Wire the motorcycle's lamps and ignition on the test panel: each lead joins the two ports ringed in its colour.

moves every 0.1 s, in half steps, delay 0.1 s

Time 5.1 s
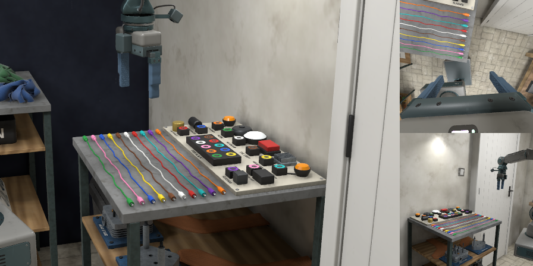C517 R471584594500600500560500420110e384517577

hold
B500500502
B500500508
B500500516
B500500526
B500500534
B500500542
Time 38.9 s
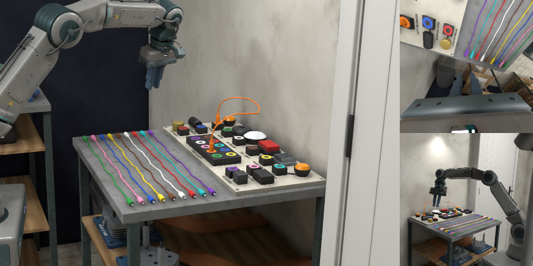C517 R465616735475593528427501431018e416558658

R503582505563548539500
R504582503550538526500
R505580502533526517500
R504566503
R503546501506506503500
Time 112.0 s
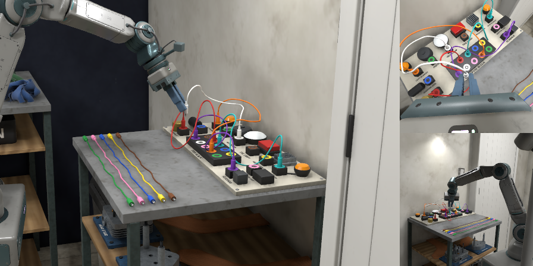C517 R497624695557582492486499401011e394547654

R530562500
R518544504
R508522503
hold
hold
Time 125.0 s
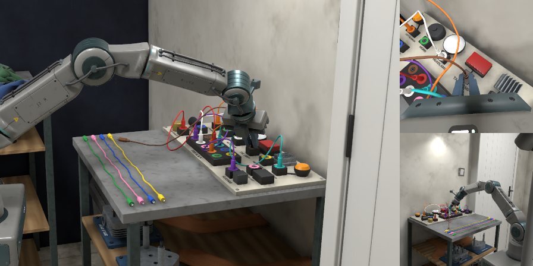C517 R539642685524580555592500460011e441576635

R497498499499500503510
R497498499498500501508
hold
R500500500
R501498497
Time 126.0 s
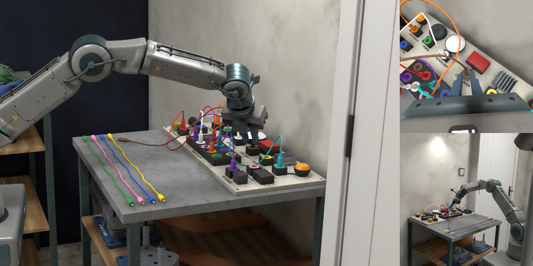C517 R538637681523581553592500460019e438573634

R448406452e443438485
R428404461496504502500
R409412477490512507500
R395438510475528517500
R388464536460546527500
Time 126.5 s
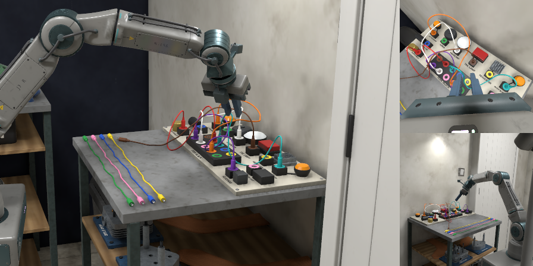C517 R523614671524583551590501457019e421556631

R389488555451558536500
R391502563451564544500
R395514568454566551500
R396522569459566555500
R398528568466566560500
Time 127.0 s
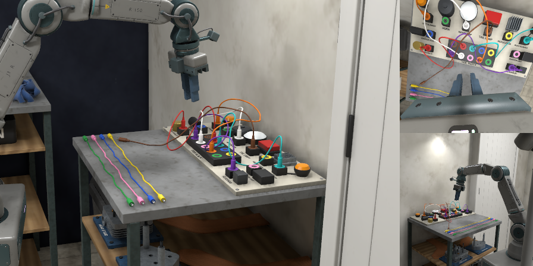C517 R492611686503600504555502416019e410552652

R398534568474566563500
R401540569483566567500
R403544568490566568500
R410548565499566568500
R413552563504562565500
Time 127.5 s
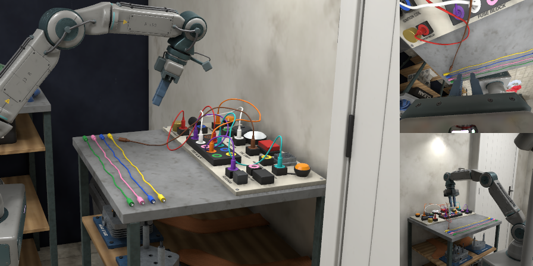C517 R467620702449586501499501400019e419562661

R416560559511558560500
R419570557514550549500
R434572546512532532500
R453570531506516515500
R475556517
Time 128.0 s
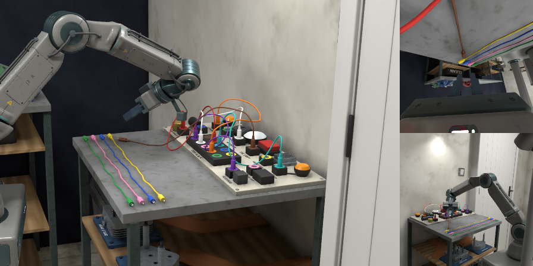C517 R448635715425558533460500408019e420563661

R488540508
R497520504
hold
hold
hold
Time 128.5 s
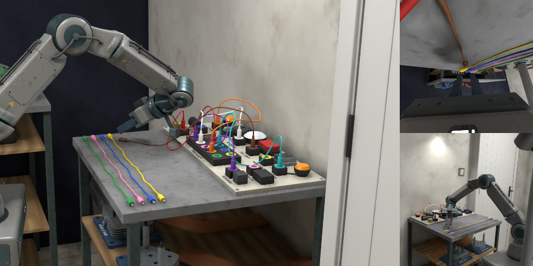C517 R445643717425557534459500409019e421564662

hold
R502510499
R504522498501498502500
R504532498e511516512
R502532499
R498522501
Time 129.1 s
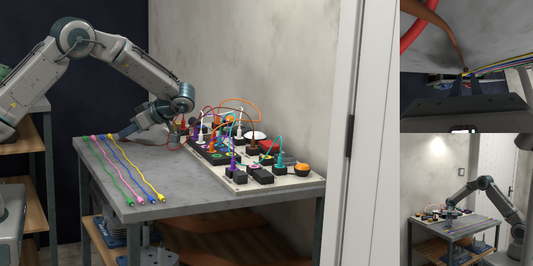C517 R446647716425557533460500408019e423566663

R500514500
R500506500
hold
R499502498499500498482
hold
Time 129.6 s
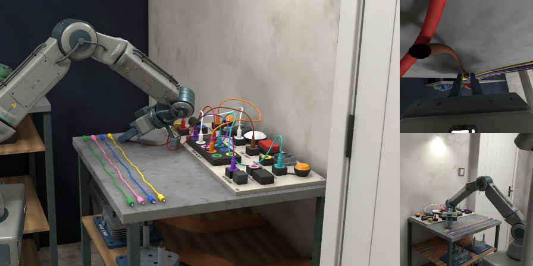C517 R446650716425557533460500408015e424568664

R500502500500500500500
R500502500
hold
hold
R501486497
R503470494499500498500
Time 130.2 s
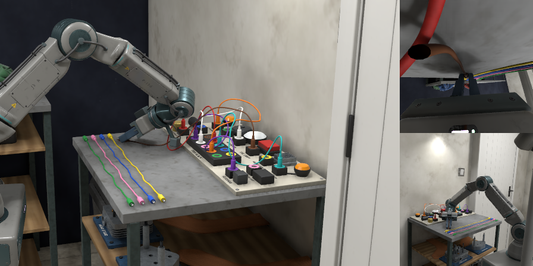C517 R446650716425557533460500408011e424568664

R507444492496500493500
R513430491493500481500
R521422493481500458500
R529424496470500434500
R541428501463502420500
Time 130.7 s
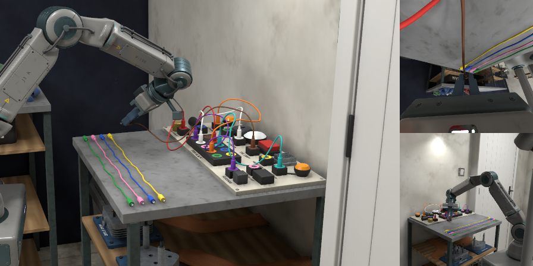C517 R450634715438573527460500409011e416560661

R552436505460506415500
R565448509457514417500
R574454512455520417500
R582464514451524419500
R586470514452526424500
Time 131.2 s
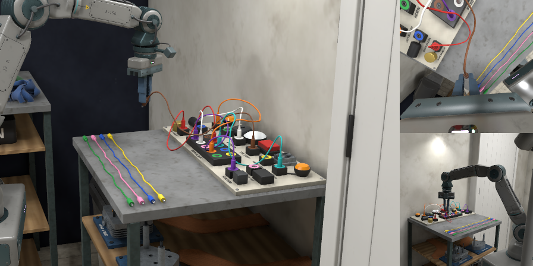C517 R466619717511599492448499415011e393550666

R597482513452530433500
R608496512455532444500
R613528509469532466500
R608560505486528487500
R590588487496518497500
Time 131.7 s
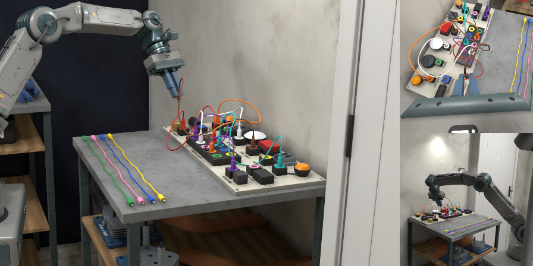C517 R492621720539581457427499431011e402569688

R567596472
R551570455
R551540447
R542516451
R528506467
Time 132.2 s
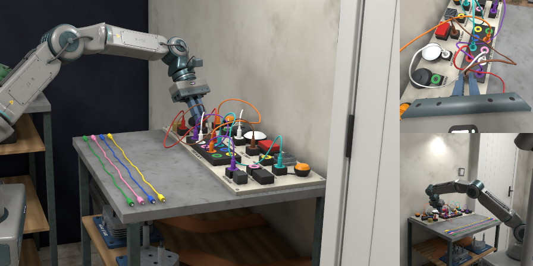C517 R507637710538581455425499434011e412576688

R512500485
hold
hold
hold
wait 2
R499504498
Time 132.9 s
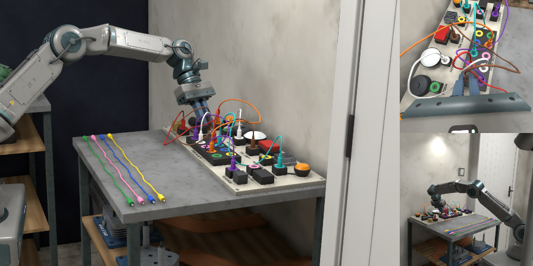C517 R509637708538581455425499433011e413576687

R499510498503500501500
R499514498
R500516500
R500520500
R500522500
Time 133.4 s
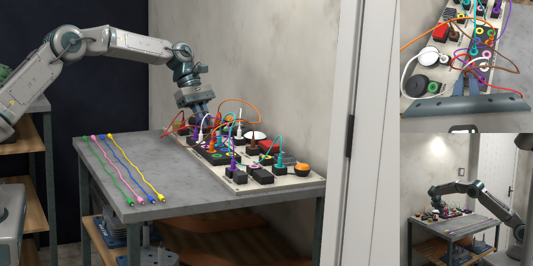C517 R509640708538581456425499433011e413576687

R497524499
R498528501
R498530501
R498530501
R498524501
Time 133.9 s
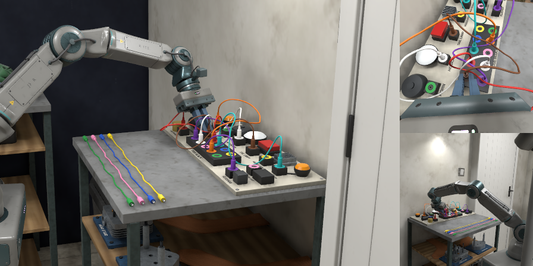C517 R509642708540581456425500433011e412577688

hold
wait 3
R498514501
R498504501
R498500501
R498498501502500504510
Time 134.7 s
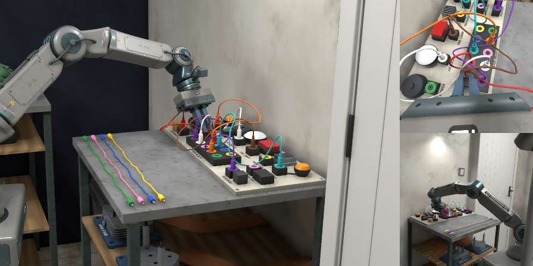C517 R509642708539581456425499434011e413577688

R498498501501500502508
hold
hold
R498496501
R494486505
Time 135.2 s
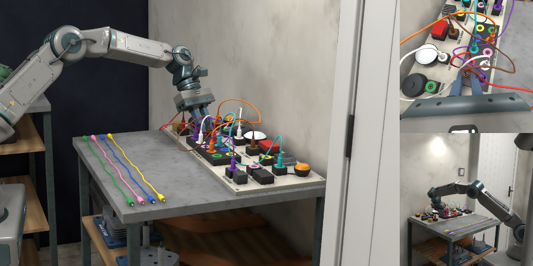C517 R508642708538581456425499433018e413576688

R487472514
R476450524
R466430531
R455406535
R444392527503500501500
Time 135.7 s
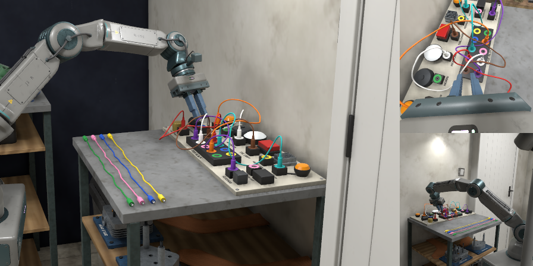C517 R503630713538582456425499433019e410574687

R440396488505490504500
R445414445510476511500
R460454406517450525500
R473490390523428535500
R482512388522418543500
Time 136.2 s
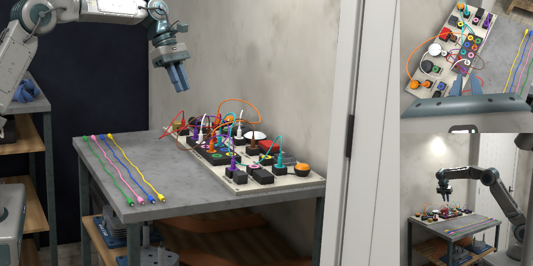C517 R490610700535591478450498413019e396551664

R483514394519416544500
R486518399509416547500
R488518398502414548500
R490520397494414550500
R490522395487412549500
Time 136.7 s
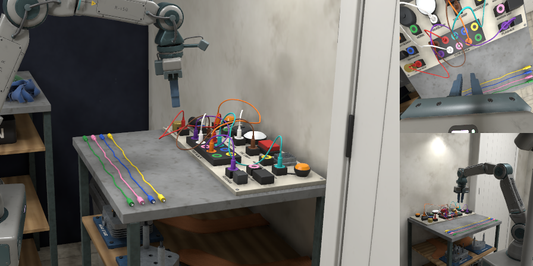C517 R487614676506600500515499401019e399546648

R491524396479414547500
R492524398475414542500
R494524397467414537500e535522511
R494524397461412534500
R494526402456414527500
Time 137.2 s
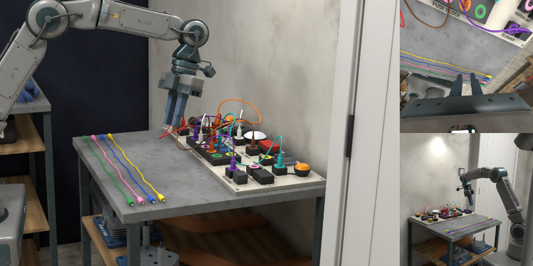C517 R485620649478593471579500439019e412552646

R496526405454414519500
R496526405452416511500
R495530408450416503500
R495540403453420497500
R492548403459428494500
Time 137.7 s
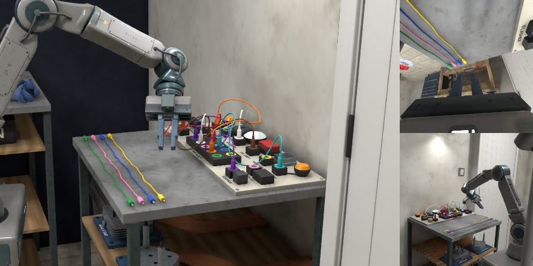C517 R484628625505570429600500507019e405549646

R492556414474450493500
R493560434488474495500
R497554459
R498542479500498500500
R499524494
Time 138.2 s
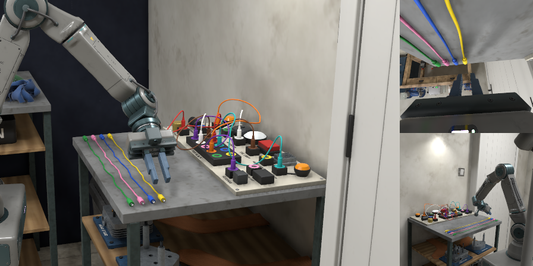C517 R482641607530557424593500536019e401546643

hold
hold
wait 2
R503510501500498500500
R505522502
R505530502
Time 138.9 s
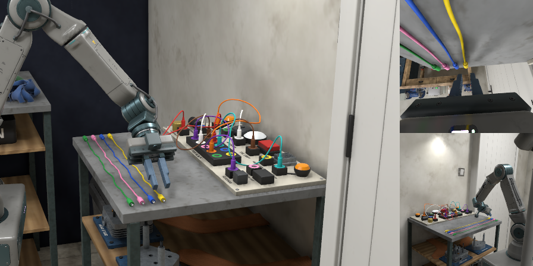C517 R482643607530558424593500537019e403547644

R503530501
R500524500
R500516500
hold
hold
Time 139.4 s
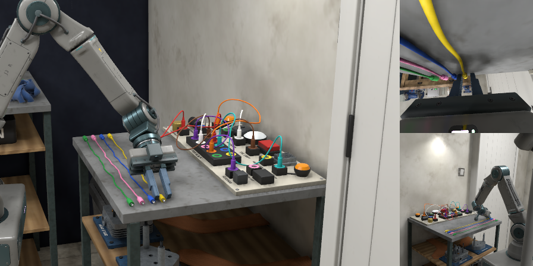C517 R483650607530557424593500537019e407550646

R500502500500500500482
hold
hold
hold
hold
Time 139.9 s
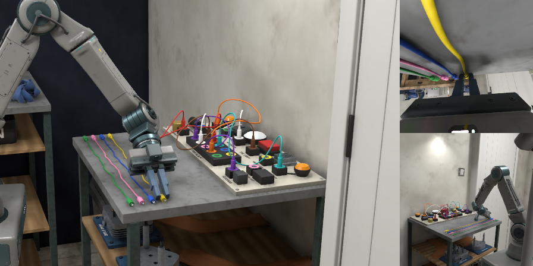C517 R483650607530557424593500537011e407550646

hold
R499486503
R499468507
R500442513502500499500
R505424522504500500500
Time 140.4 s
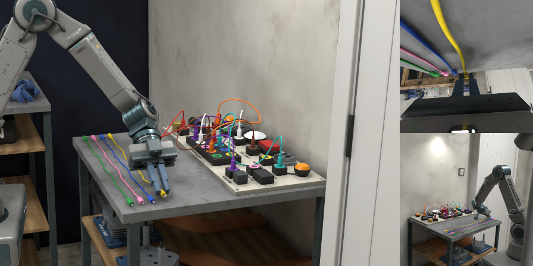C517 R483644609530558424593500537011e403547645

R514404536519500506500
R524394551535500516500
R540396565555502523500
R556406582571502529500
R573420593580504528500
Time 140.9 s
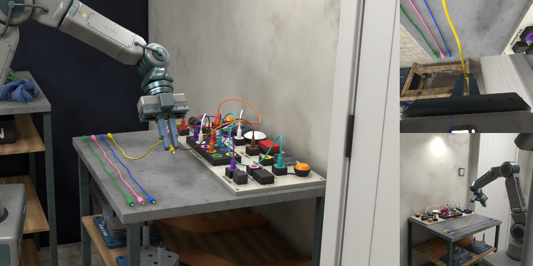C517 R491619623519584449593500536011e396544637

R586436597582508527500
R595458593580524524500
R603474586580542519500
R608492579579554513500
R614508576580558506500
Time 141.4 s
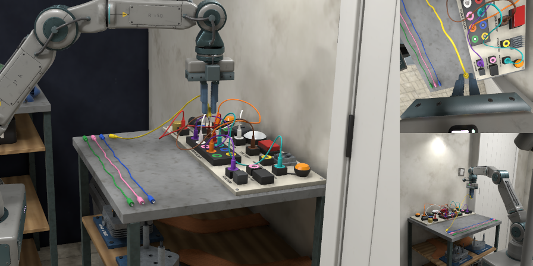C517 R512607644499600508599499516011e421556634

R616530573576558499500
R616548568569558494500
R605576558546554494500
R587594547523546497500
R562598533506530499500
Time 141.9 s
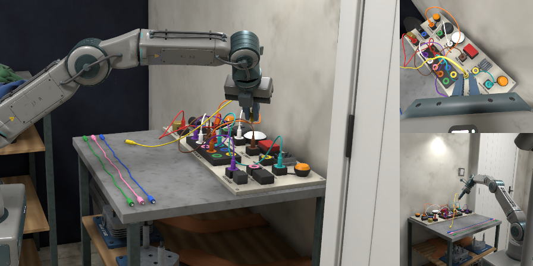C517 R539618661517582555595501469011e440574626

R541590519
R525570509
R514550506
R505526502
hold
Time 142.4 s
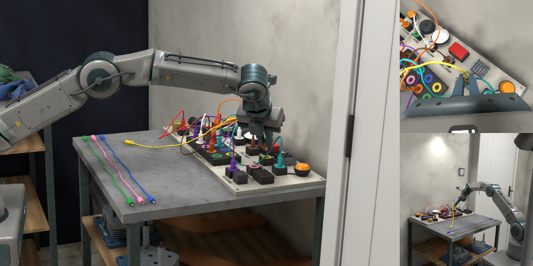C517 R547635665522581554592501461011e446583629

hold
hold
hold
hold
R500508500
